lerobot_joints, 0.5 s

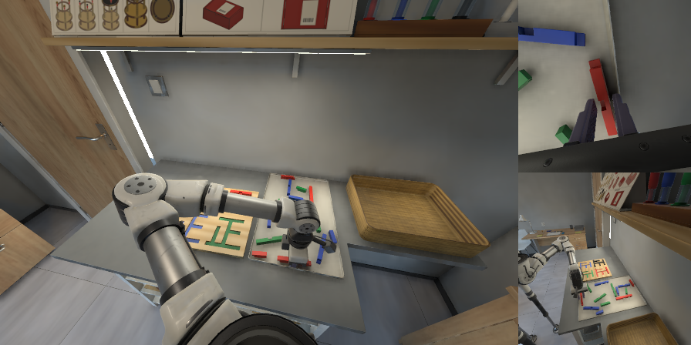R joints -51 100 99 141 91 76 6, 534 -94 25, 0 0 -100, -100 8 0, 24. Torso joints 615. Base. Head 3 38. Camera 256 5 600, 79 4 -62, 5 -100 0
{"j1.pos": -51.0, "j2.pos": 100.3, "j3.pos": 99.3, "j4.pos": 140.6, "j5.pos": 90.8, "j6.pos": 76.3, "j7.pos": 6.0, "grip.pos": 22, "t1.pos": 615.3, "forward.pos": 0.0, "left.pos": 0.0, "turn_left.pos": 0.0, "pan.pos": 3.0, "tilt.pos": 38.0}

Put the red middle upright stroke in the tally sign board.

{"j1.pos": -51.0, "j2.pos": 100.3, "j3.pos": 99.5, "j4.pos": 140.5, "j5.pos": 91.0, "j6.pos": 76.2, "j7.pos": 6.0, "grip.pos": 0, "t1.pos": 615.3, "forward.pos": -0.2, "left.pos": 0.2, "turn_left.pos": 0.0, "pan.pos": 3.0, "tilt.pos": 38.0}
